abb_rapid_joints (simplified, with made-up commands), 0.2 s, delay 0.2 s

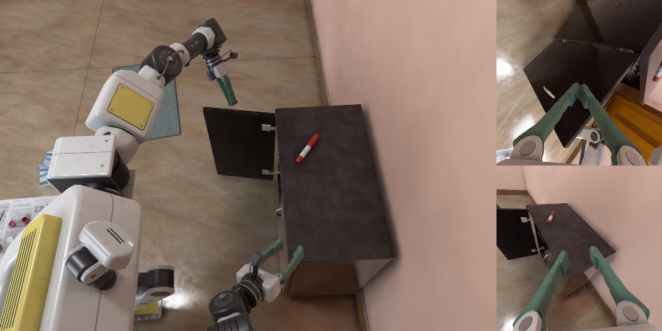R joints 133 19 -77 126 -58 -46 105, 628 101 410, 59 67 -45, 80 -47 37, 45. L joints 135 76 -131 32 -70 73 83, 476 781 174, 34 -52 -78, 44 -64 63, 0. Torso joints 85. Camera 548 -185 1391, -1 48 -88, 100 -4 -4
T_ROB_R: MoveAbsJ [132.9,18.9,-77.1,125.7,-57.8,-46.3,105.0], v10, fine, tool0;
T_ROB_R: g_MoveTo 45.0;
T_ROB_L: MoveAbsJ [135.4,76.3,-131.0,32.4,-70.0,72.9,83.3], v10, fine, tool0;
T_ROB_L: g_MoveTo 0.0;
Set_torso [84.7];

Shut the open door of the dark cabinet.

T_ROB_R: MoveAbsJ [132.8,18.9,-77.1,125.7,-57.8,-46.3,104.9], v10, fine, tool0;
T_ROB_L: MoveAbsJ [123.9,77.9,-119.1,34.5,-62.7,70.0,88.7], v300, fine, tool0;
T_ROB_L: g_MoveTo 0.2;
